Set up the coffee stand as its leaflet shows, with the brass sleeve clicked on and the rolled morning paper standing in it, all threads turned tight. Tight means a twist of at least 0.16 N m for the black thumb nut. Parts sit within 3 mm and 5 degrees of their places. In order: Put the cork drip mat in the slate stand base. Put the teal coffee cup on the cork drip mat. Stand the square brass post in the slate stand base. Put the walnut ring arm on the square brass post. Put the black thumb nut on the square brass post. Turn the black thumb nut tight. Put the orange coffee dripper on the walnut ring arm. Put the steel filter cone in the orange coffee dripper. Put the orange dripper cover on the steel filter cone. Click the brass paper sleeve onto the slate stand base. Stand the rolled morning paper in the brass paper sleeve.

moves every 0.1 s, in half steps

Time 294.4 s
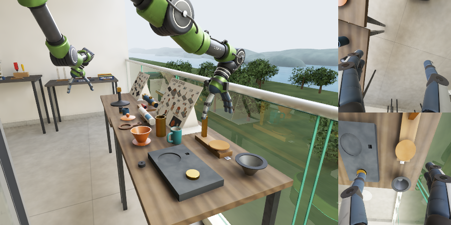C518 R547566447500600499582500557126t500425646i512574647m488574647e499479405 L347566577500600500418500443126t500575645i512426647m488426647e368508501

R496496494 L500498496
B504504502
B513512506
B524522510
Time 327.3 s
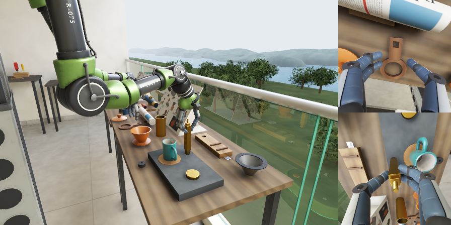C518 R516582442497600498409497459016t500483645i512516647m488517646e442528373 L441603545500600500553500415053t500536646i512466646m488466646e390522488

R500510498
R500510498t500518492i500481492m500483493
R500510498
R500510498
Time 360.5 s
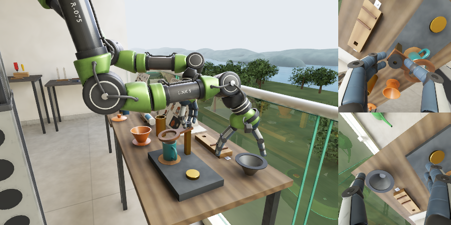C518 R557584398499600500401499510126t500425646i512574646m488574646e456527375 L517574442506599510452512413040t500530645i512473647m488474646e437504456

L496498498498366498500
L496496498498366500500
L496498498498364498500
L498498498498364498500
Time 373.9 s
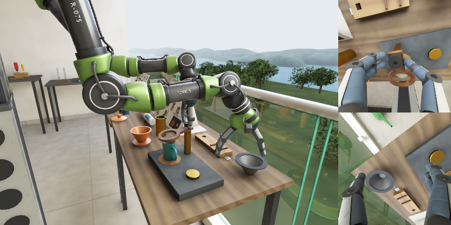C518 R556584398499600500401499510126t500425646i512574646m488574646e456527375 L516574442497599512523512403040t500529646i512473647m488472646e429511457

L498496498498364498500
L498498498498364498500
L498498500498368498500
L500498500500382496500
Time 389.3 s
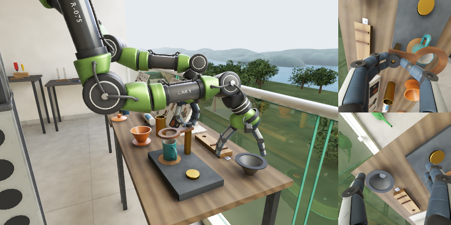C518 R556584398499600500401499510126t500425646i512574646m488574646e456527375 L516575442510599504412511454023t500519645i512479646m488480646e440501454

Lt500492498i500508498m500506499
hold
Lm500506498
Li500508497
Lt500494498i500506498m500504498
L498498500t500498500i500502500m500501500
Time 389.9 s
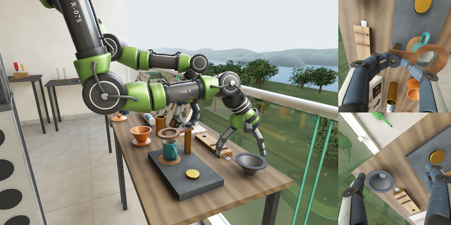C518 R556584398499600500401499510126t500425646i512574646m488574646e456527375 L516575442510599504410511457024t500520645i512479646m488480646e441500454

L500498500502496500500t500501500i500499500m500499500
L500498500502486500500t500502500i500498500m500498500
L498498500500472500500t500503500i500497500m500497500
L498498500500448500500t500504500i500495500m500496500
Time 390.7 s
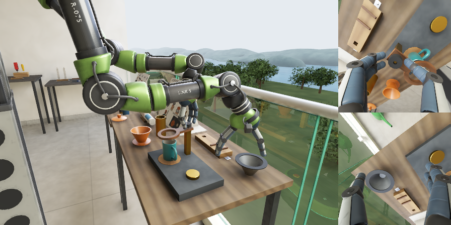C518 R557584398499600500401499510126t500425646i512574646m488574646e456527375 L517574442506599511452512413040t500530646i512473647m488473646e437504456

L496498498498368500500
L498498498498366500500t500499500
L498498498498364500500
L498498498498364498500
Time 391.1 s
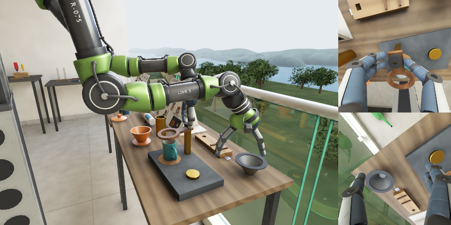C518 R556584398499600500401499510126t500425646i512574646m488574646e456527375 L517575442497599512522512403040t500529646i512472647m488472646e429510457

L498498498498364498500
L498498500498366496500
L498498500500368496500
L498498500500384496500
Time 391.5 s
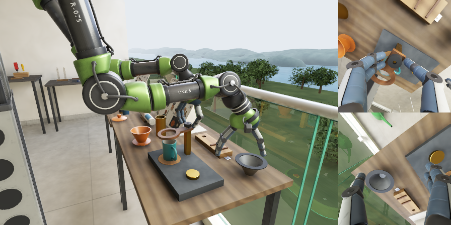C518 R556584398499600500401499510126t500425646i512574646m488574646e456527375 L516575443490599507581512442040t500529646i512472647m488472646e422515456

L498498498500404496500
L500498498500436496500
L500498498500464498500
hold
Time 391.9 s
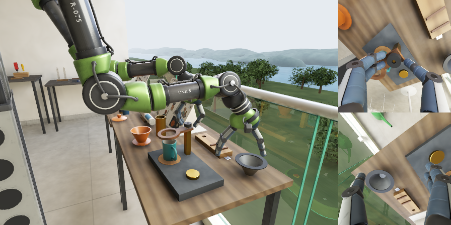C518 R556584398499600500401499510126t500425646i512574646m488574646e456527375 L517575442490599503596511473040t500529646i512472647m488472646e419516454

hold
L496498500
hold
Lt500495500i500505500m500504500
hold
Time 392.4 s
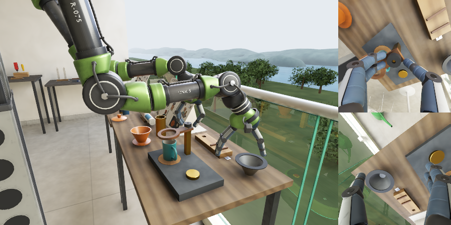C518 R556584398499600500401499510126t500425646i512574646m488574646e456527375 L517574442490599503596511475035t500527646i512475647m488474646e419516454

Lt500495500i500505500m500504500
Lt500495500i500506500m500504500
Lt500495500i500505500m500504500
Lt500497500i500506500m500504500
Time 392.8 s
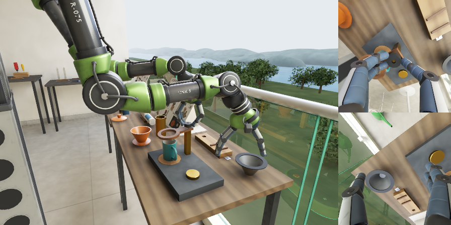C518 R556584398499600500401499510126t500425646i512574646m488574646e456527375 L517574442490599503596511474026t500522646i512480647m488479646e419516454

Lt500500499i500501499m500504500
Li500500499m500504500
Lt500494499i500504499m500501500
Lt500488497i500509498m500504498
L498498500500504500500t500487497i500510498m500506498
L496498500500524500500t500489496i500510497
L494498500500550500500m500507498
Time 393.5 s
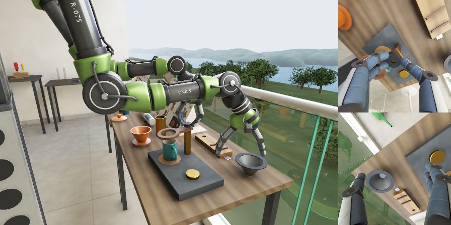C518 R556584398499600500401499510126t500425646i512574646m488574646e456527375 L517574442489599504594511469023t500520645i512480647m488480646e419516454

L492498501500586500500
L494498500500614500500t500491497
L496498500498634500500
L496498500498644500500t500490497i500511497m500508498
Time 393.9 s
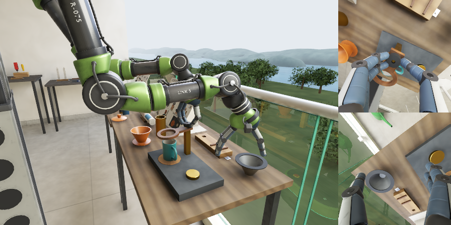C518 R556584398499600500401499510126t500425646i512574646m488574646e456527375 L516574442493599510561512421023t500520645i512480647m488480646e422515456

L498498498498650500500t500488496i500512496m500509497
L496498498498650500500t500487496i500513496
L496498498496650500500t500486495i500514495m500510496
L496498500498650500500
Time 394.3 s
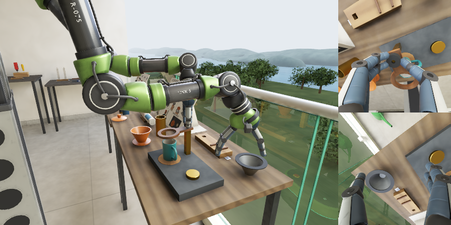C518 R556584398499600500401499510126t500425646i512574646m488574646e456527375 L516575442502599512485512402023t500520645i512480647m488481646e430510457

L496498500498650502500
L496498500498648502500
L494498500500630502500
L494498500500604502500
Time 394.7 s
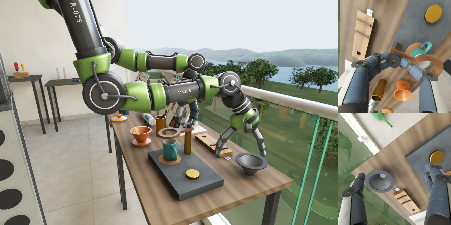C518 R556584398499600500401499510126t500425646i512574646m488574646e456527375 L516575442509599506422511439023t500520645i512480647m488481646e439502455

L494498500500568502500
Lt500489496i500512496m500508497
Lt500490497i500511497m500507498
Lt500491497i500510497m500506498
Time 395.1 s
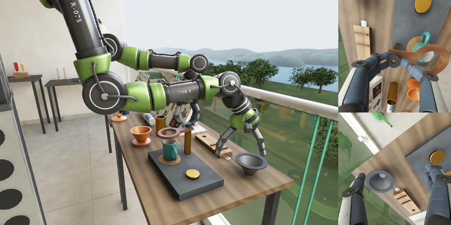C518 R556584398499600500401499510126t500425646i512574646m488574646e456527375 L516575442510599504410511457023t500520645i512480647m488481646e441500454

hold
hold
L498498500500498500500t500493498i500507498m500505499
L500498500500494500500t500497499i500503499m500502499
L500498498500484500500t500501500i500499500m500499500
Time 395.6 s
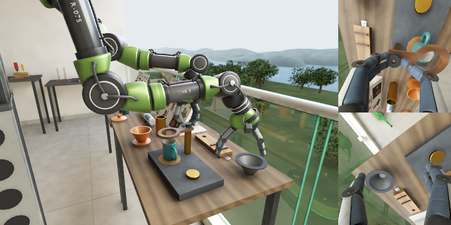C518 R556584398499600500401499510126t500425646i512574646m488574646e456527375 L516575442509599504411510456024t500521645i512480647m488480646e442499454

L498498498500472500500t500502500i500498500m500498500
L498498498500448500500t500503500i500497500m500497500
L498498500500424500500t500504500i500496500m500496500
L498498500500400500500t500506500i500494500m500494500
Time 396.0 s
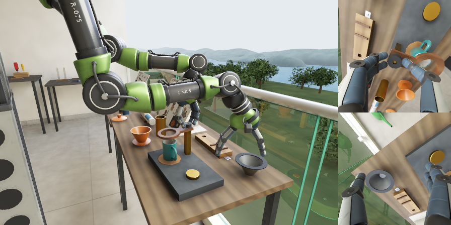C518 R556584398499600500401499510126t500425646i512574646m488574646e456527375 L516575442508599507427511433032t500526645i512476647m488476646e440501455

L498498500500382500500
L496498500500372498500t500502500
L496498500498366498500
L496498498498364498500
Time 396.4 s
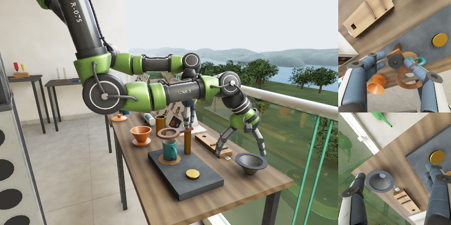C518 R556584398499600500401499510126t500425646i512574646m488574646e456527375 L517575442502599512486512402039t500529645i512473647m488473646e433507457

L496498498498364498500
L498498498498364498500
L498498498498364498500
L498498498498364498500
